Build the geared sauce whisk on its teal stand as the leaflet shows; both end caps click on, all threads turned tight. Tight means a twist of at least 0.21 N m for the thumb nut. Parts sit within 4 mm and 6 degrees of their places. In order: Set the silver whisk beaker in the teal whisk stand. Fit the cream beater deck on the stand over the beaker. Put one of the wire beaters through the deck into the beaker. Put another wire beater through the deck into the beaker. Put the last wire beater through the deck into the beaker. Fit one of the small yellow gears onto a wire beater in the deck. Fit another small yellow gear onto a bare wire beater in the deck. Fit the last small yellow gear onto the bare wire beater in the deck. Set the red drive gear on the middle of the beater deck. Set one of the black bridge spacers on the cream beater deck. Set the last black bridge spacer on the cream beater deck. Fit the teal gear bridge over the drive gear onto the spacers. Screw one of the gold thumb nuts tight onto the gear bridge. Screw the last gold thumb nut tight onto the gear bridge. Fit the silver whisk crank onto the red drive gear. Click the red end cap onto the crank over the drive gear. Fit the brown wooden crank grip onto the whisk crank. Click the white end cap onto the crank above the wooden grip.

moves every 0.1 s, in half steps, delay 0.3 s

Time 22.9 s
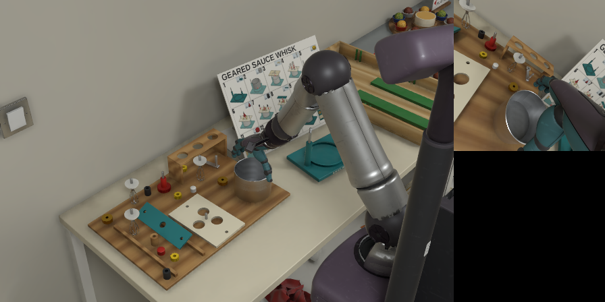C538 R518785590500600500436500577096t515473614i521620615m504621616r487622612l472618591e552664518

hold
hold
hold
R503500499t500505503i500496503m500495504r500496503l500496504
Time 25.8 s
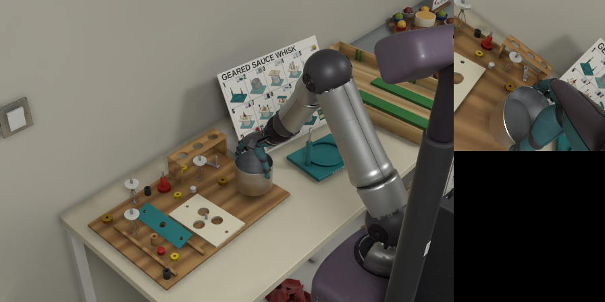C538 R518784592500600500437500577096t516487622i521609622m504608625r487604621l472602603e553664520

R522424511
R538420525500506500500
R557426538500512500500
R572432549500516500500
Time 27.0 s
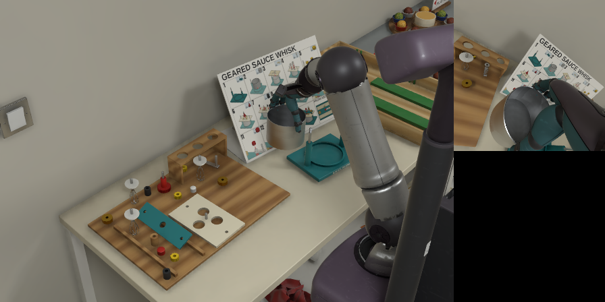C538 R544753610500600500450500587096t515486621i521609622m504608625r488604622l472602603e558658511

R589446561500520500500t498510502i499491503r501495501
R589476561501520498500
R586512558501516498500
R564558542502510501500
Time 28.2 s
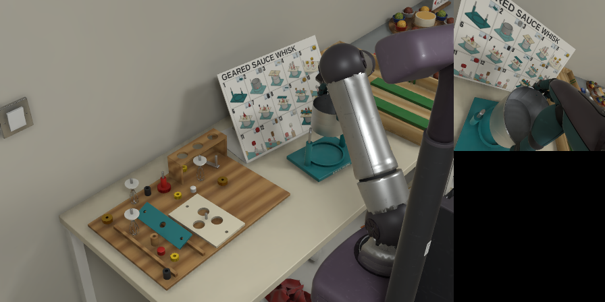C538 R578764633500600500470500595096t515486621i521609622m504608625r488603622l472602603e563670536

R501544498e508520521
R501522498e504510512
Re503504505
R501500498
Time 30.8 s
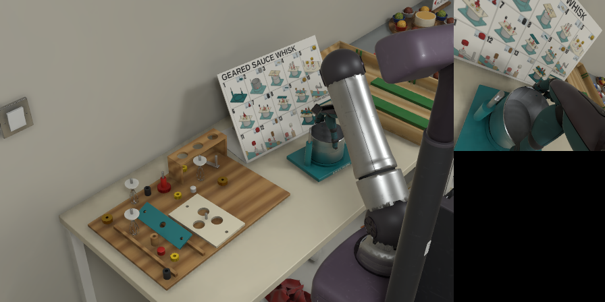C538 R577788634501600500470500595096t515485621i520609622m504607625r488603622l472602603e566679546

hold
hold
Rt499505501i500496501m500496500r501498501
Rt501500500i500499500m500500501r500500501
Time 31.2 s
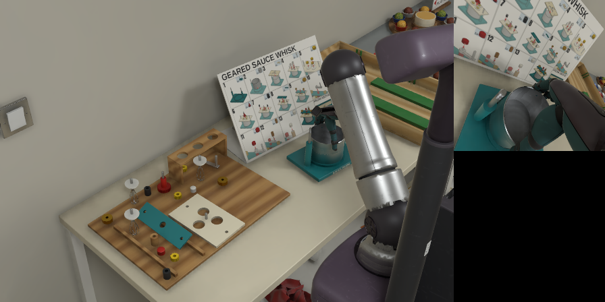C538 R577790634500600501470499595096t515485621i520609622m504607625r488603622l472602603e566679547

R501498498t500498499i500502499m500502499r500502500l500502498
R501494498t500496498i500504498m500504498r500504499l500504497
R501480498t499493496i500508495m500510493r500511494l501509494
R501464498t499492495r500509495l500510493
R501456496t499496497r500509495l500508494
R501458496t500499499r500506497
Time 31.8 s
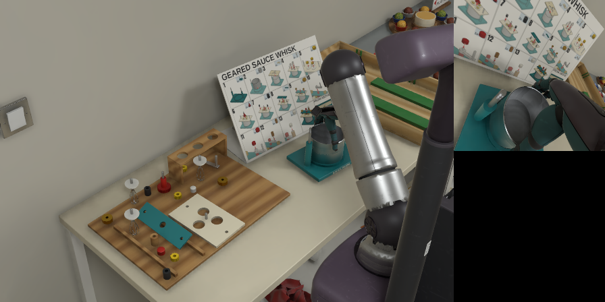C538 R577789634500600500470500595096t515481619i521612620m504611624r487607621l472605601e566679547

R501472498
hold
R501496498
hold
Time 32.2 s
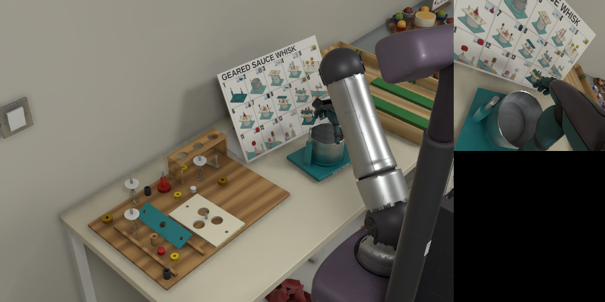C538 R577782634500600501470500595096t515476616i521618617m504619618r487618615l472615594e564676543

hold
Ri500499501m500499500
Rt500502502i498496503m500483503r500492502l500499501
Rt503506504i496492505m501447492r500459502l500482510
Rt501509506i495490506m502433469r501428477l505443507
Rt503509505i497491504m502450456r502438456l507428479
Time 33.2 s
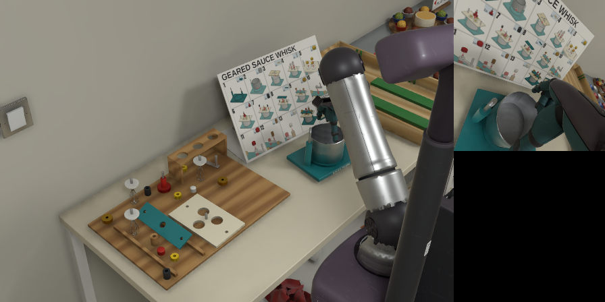C538 R577781634500600500470500595076t517485622i516607623m506546583r489543584l478545589e564676543

Rr500500498l501500498
hold
Rr500500498l500500498
Rr500500498l500500498
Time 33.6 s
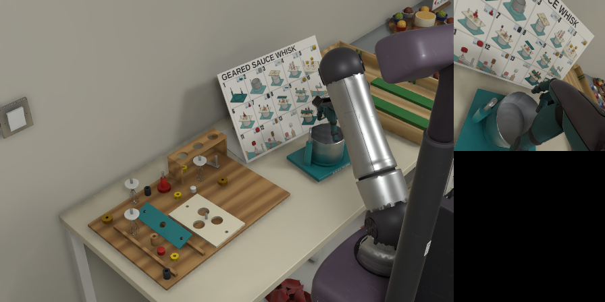C538 R577781634500600500470500595072t516488623i516606623m506543574r490540569l479539563e564676543

R501490498t499512501i499481502
R501472498
R490454491t500513501i500485501
R473438479t500512500i500488500
R456448462500496500500t500513500i500488500
R439474448500488500500t500512500i500489500
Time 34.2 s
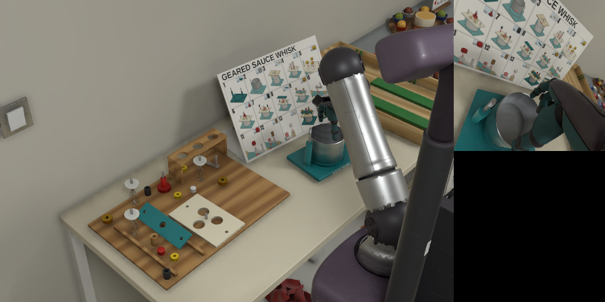C538 R577780634501600500470500595054t515497624i515590625m506543574r490540566l479539560e564675542

R426502438500482500500t500511500i500488500e497470459
R412518429500482500500t500510500i500488500
R406522422500482500500t500509500i500494500
R402524419500482500500t500510500i500496500
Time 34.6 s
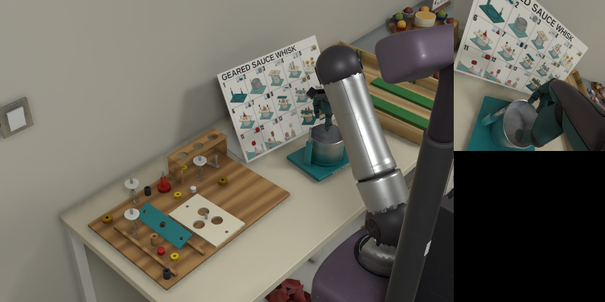C538 R570771629500600501468499595033t515512624i515576626m506543574r490540566l479539560e561669534

R402524419499482502500t501502499i501494499
R402524419499482502500t501513496i502483495m500500498r500501498l500501498
R402524419500482500500t500503499i500496499m500501500r500501500l500500499
R402524419500484500500t500512497i501492497m500500498r500500499l500500498
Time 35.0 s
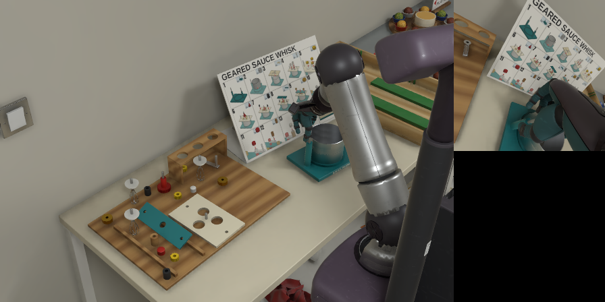C538 R553775616501600501457499590016t515524625i515566626m506543574r490540566l479539560e559665526

R402524419500484500500t499498502i498509502m500500501r500500501l500500501
R402524421498482499500t500500501i500501501l501500500
R402524421498482499500t500495502i499509502r500500501l501500501
R402524421500482500500i499505501
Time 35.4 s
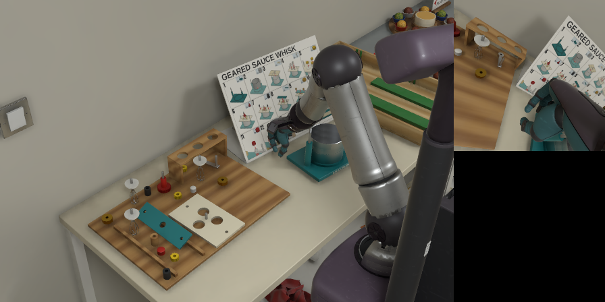C538 R534780601500600501447499585003t515532622i516556623m506544573r490541565l478539559e557662521

R404524420499484502500
R404524420499482502500
R404524420500482500500
R404524422500482500500
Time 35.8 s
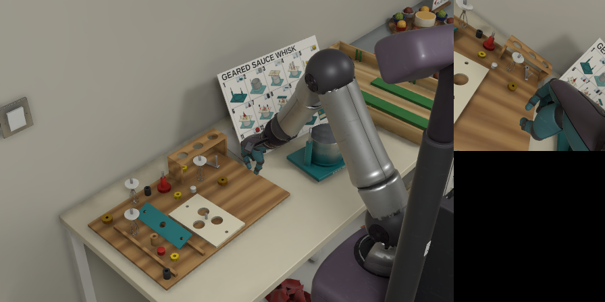C538 R515784587501600501438500578008t515530624i516563625m506544574r490540566l479539559e552663517

R409522426500484500500
R419522433499486502500
R440524451499488502500
R465530472
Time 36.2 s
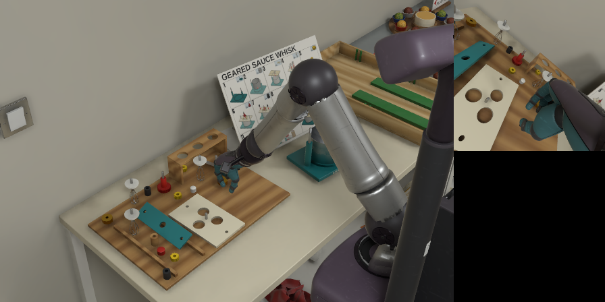C538 R497789573500600500429500571009t515529624i515564625m506544574r490540566l479539559e543665511

R485528487
hold
R501506498
hold
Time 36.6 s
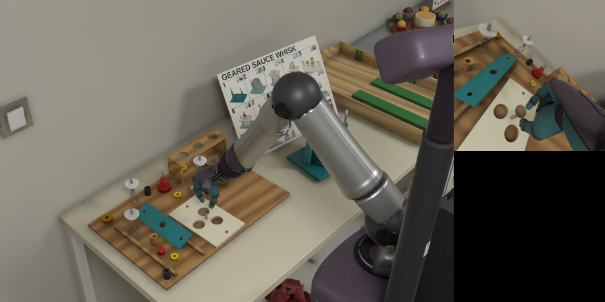C538 R484794563500600500424500565009t515529624i515564625m506544574r490540566l479539559e535670506

hold
hold
hold
hold
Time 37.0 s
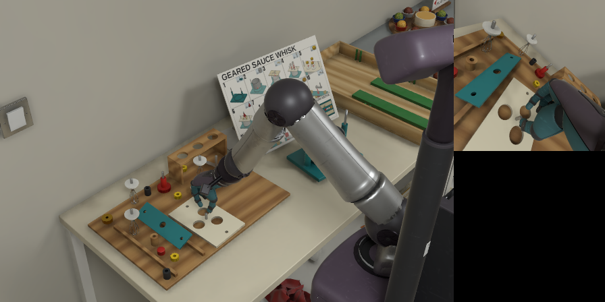C538 R483796562500600500424500565009t515529624i515564625m506544574r490540566l479539559e532672504

R504498501
hold
R504498501
R504500501
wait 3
R503514499
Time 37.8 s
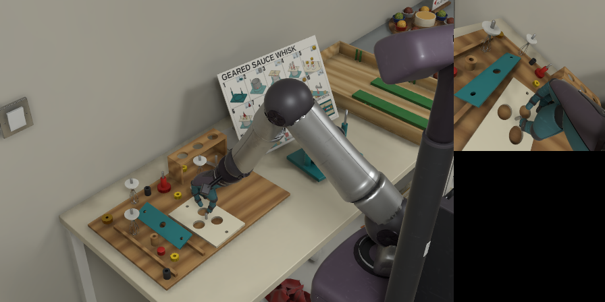C538 R484796563500600500424500565009t515529624i515564625m506544574r490540566l479539559e532672504

R503530499e465530484
R503540499
R502538501
R504524501
hold
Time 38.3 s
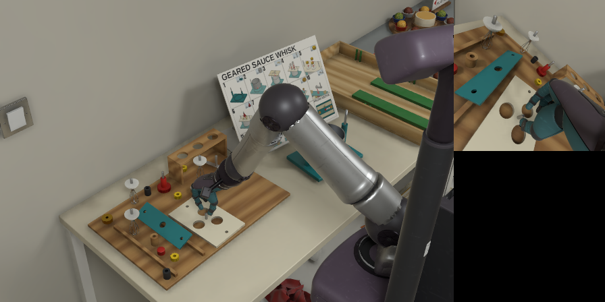C538 R484800563500600500424500565009t515529624i515564625m506544574r490540566l479539559e529674503

hold
hold
R502500501t500505500i501496500
hold
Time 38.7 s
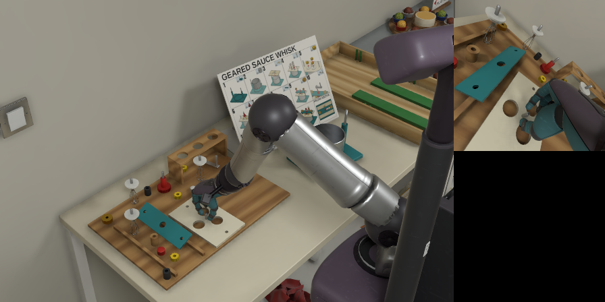C538 R484804563500600500424500565009t515529624i515564625m506544574r490540566l479539559e524679502

Ri500496500
Rt500504500i500496500
Rt500499500i500496500
Ri501496500
Ri501496500
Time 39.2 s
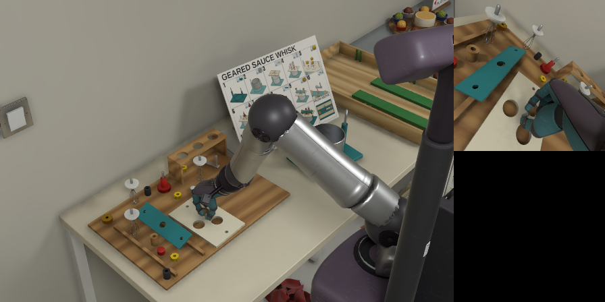C538 R484805563500600500424500565003t515534624i516560625m506543574r490540566l479539559e524679502

Ri501495500
Rt500502499i500498499
Rt500506499i500496498m500500498r500500498l500500498
R503488499m500500497r500500497
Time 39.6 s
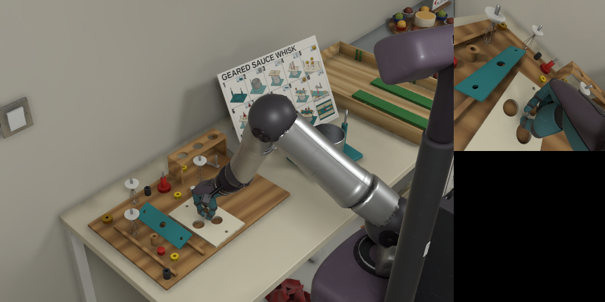C538 R484804563500600500424500565002t515533624i516556626m506543574r490540566l479539559e524679502

R503472499m500500497r500500497l500500497
R504446501i501495499m500500497r500500497
R506422502m500500497r500500497l501501498
R508414503500500500500t501505499i501494498m500500497l501501498
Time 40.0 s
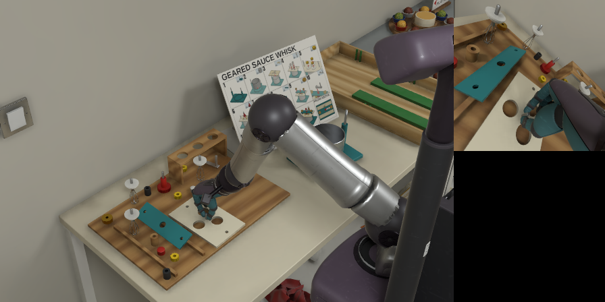C538 R484804563500600500424500565000t515534624i516554625m506544572r490540564l479539558e524679502

R511426506t501506499m500500497r500501498l500501498e587444541
R514444509e584460551
R514456509e593472571
R515456511e604478581
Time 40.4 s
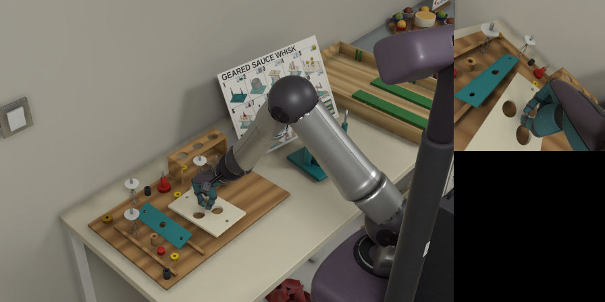C538 R484791563500600500424500565000t515534624i517554625m506544568r490540561l479540555e540666507

R520450515
R539438528e608484555
R558434540500502500500e607482533
R558446542500516500500e564480498
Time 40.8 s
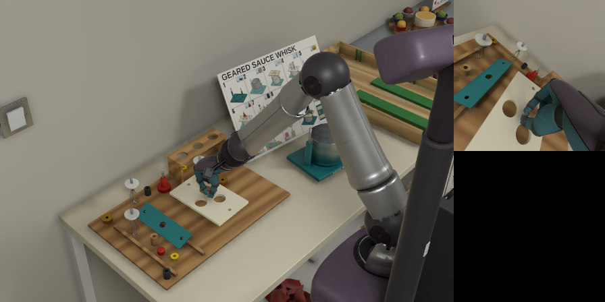C538 R486783565500600500424500565000t515535625i516554625m506544567r490541560l478540554e553662516

R546468532500530500500e511482468
R534484524500540500500e478484453
R532486523500542500500e473488455
R544486533500544500500
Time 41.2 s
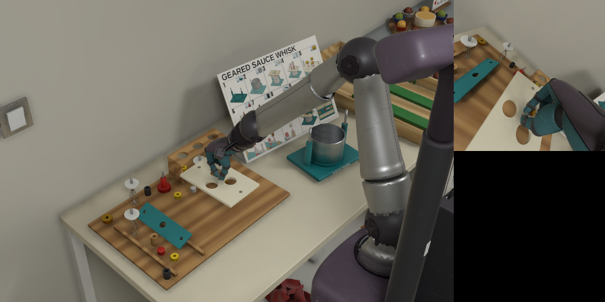C538 R496772572500600501428500569000t515535625i516554625m506544567r490541560l478540554e571658520

R557486544500544500500
R571484553500544500500
R579482560500544500500
R584482564500544500500
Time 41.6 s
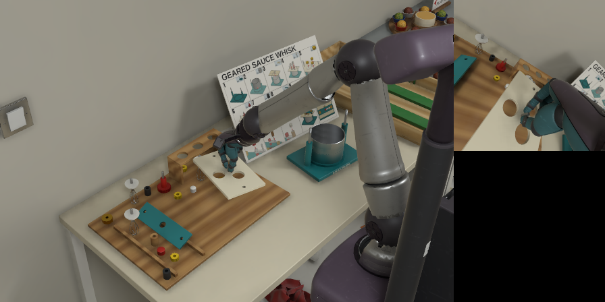C538 R501770576500600500446500584000t515535625i516554625m506544567r490541560l478540554e567656514

R584482564500544500500
R582482563500544500500
R582482563502544501500t500506498r500501499
R582482563502544501500
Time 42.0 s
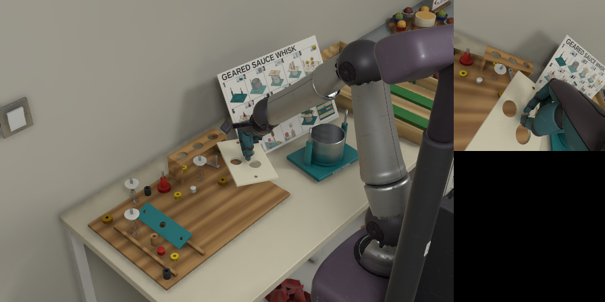C538 R515767586500600500472500596000t515535625i516554625m506544567r490541560l478540554e568655512

R582482563500544500500e508506520
R584482564501544498500e509508524
R584482564501542498500
R582482563500542500500
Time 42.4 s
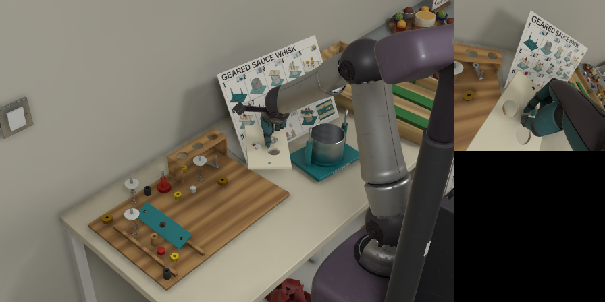C538 R530764598499600500500500600000t515535625i516554625m506544567r490542559l478540554e569655513

R582482563500544500500
R583482561500544500500
R583482561500544500500
R583482561500544500500
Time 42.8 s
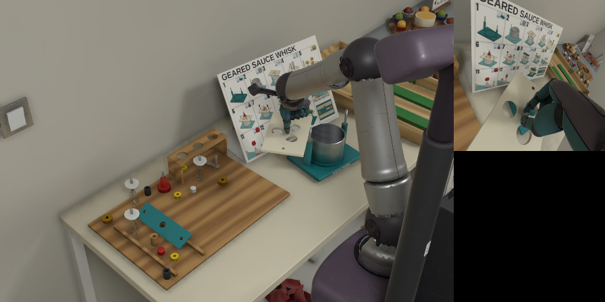C538 R546761610500600500527500596000t515535624i516554625m506544567r490542559l478540554e571657518

R580482562501544498500
R574484556501544498500
R566488549502542501500
R560500543502534501500e502528545
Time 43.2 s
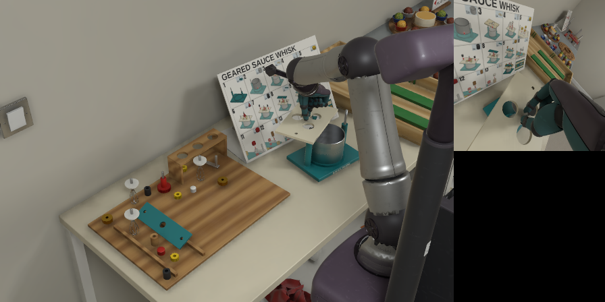C538 R561758621500600500553501585000t515535624i516554625m506544567r490542559l478540554e571660524

R551514538500524500500e505530544
R534528524e501526536
R517534512e496520524
R506524502503500499500e496512513
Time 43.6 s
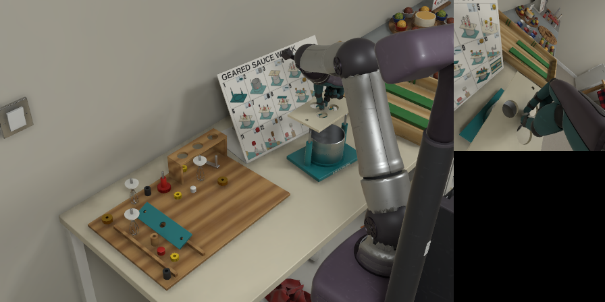C538 R574757631500600500574500568000t515535624i516554625m506544567r490542559l478540554e570665532

R503512499
hold
hold
hold
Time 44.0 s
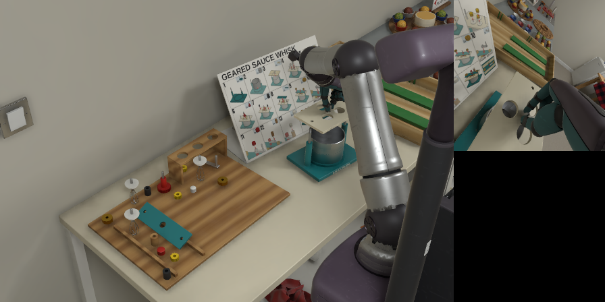C538 R578762635500600500577500564000t515535624i516554625m506544567r490542559l478540554e571669537

hold
hold
R499496496
hold
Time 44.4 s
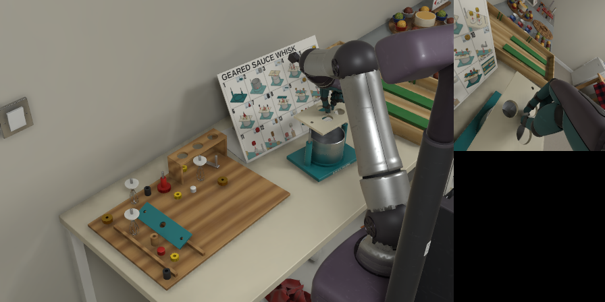C538 R578763635500600501577499564000t515535624i516554625m506544567r490542559l478540554e570669537

hold
hold
hold
R501502498499502502500
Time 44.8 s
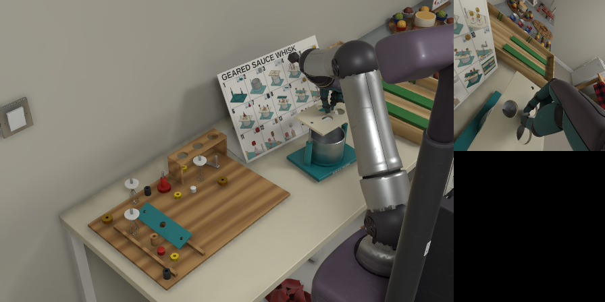C538 R578763634500600501577499564000t515535624i516554625m506544567r490542559l478540554e570669537

R501506498499504502500
R503508499499506502500
R503508499500506500500
R503508499500506500500
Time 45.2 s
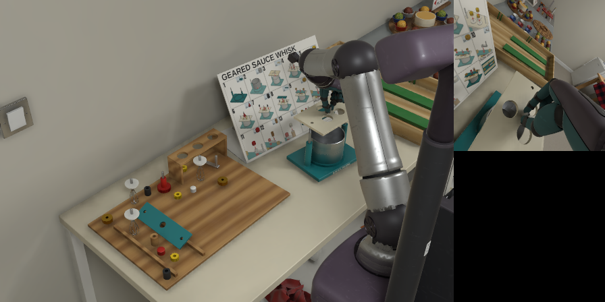C538 R578763634500600500577500563000t515535624i516554625m506544567r490542559l478540554e570669537

R503508499499504502500
R503510499499504502500
R501510498
R501510498
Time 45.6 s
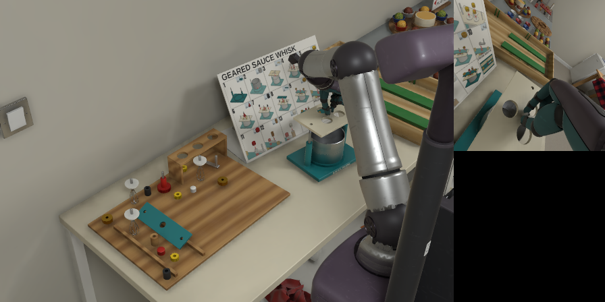C538 R578765635500600500580500561000t515535624i516554625m506544567r490542559l478540554e570670539

R501510498
R501510496
R501510496
R501510498
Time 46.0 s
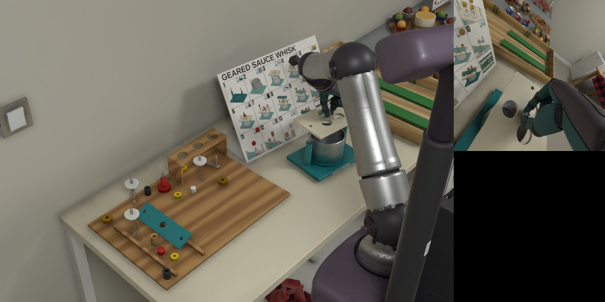C538 R578768635499600500581501559000t515535624i516554625m506544567r490542559l478540554e569671540

R501510498
R501510498
R501510498
R501510498
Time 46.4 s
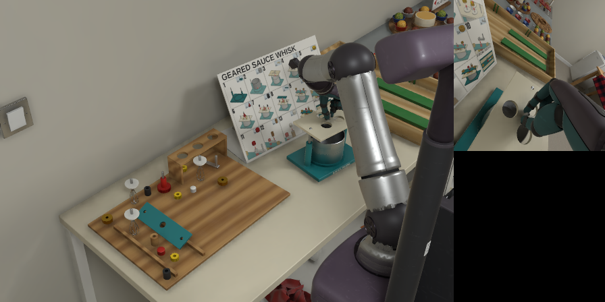C538 R578770635499600500581501559000t515535624i516554625m506544567r490542559l478540554e569672540

R501510498
R501508498
R501508498
R501508498
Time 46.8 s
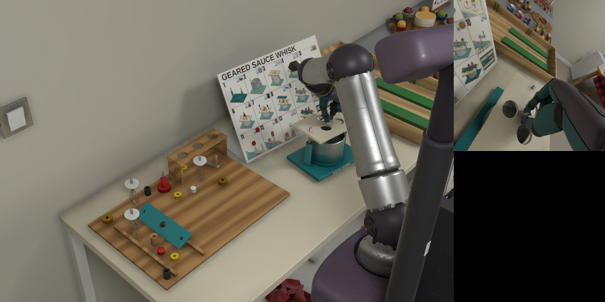C538 R578772635499600500581501559000t515535624i516554625m506544567r490542559l478540554e568673541

R501510498
R501510498
R501510496
R501510496
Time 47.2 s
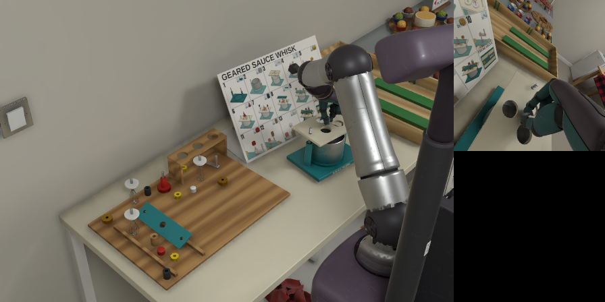C538 R578774635499600500581501559000t515535624i516554625m506544567r490542559l478540554e568674542

R501510498
R501510498
R501510498
R501510498
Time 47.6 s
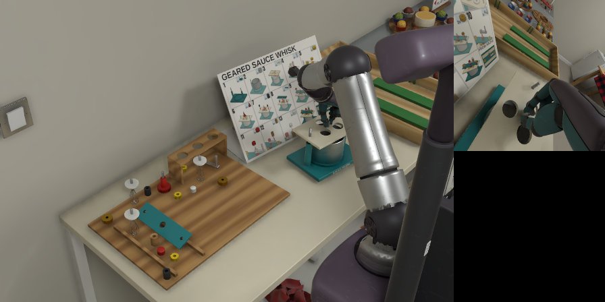C538 R578776635499600500581501559000t515535624i516554625m506544567r490542559l478540554e567675543

R501510498
R501510498t501506498i501496499
R501510496
hold
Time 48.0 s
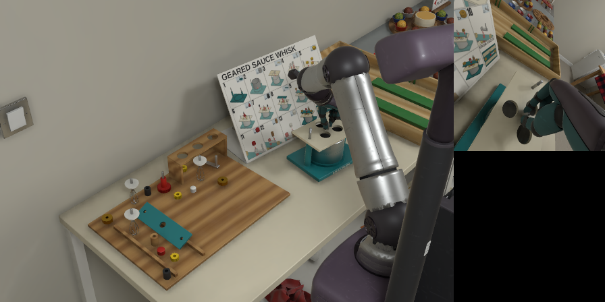C538 R578779635499600500581501559000t515535624i516554625m506544567r490542559l478540554e567676544

Ri501494498
hold
hold
Rt500503499i500497499
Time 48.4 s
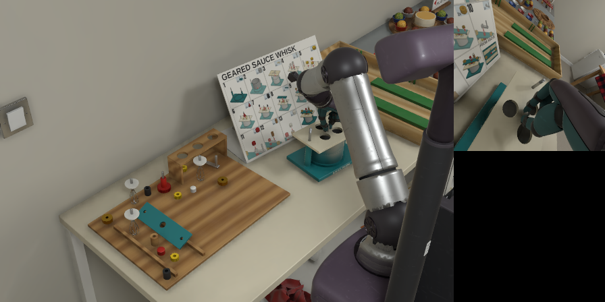C538 R578781634499600500581501559000t515536624i517555626m506544567r490542559l478540554e566677544

R501498498t500501500i500501500
Rt500498500i500503500
R501494498t500496500i500504500
R501480498t500494500i499508500m500500502r500500502l500500501
R499462497t500496500m500499503r500500503l500499503
R491440495t501499500i499504500m500498504r500500503l500499504
R477426492t500501500m500499504l501499504
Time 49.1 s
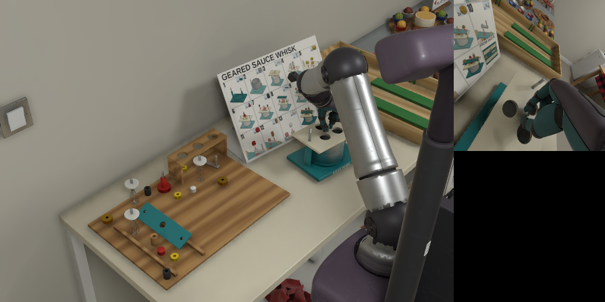C538 R578780634499600500581501559005t515531624i517559625m506544567r490542559l478540554e566676544

R454434485500496500500r500500502e501474473
R439454480500492500500
R437478479500480500500m500501502r500500502l500500501
R443494481500470500500
